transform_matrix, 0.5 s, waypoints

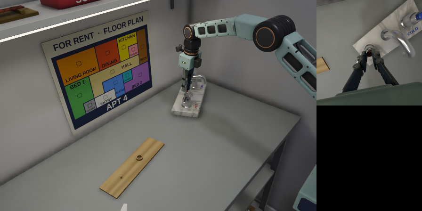R 710 -85 139, 13 1 -99, 10 -99 0, 17. Base. Camera 47 714 757, 61 -55 -57, -70 -71 -6
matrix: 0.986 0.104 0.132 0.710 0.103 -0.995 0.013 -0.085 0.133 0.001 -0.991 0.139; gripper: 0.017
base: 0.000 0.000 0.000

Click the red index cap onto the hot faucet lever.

matrix: 0.986 0.104 0.134 0.706 0.104 -0.995 0.013 -0.084 0.134 0.001 -0.991 0.122; gripper: 0.000
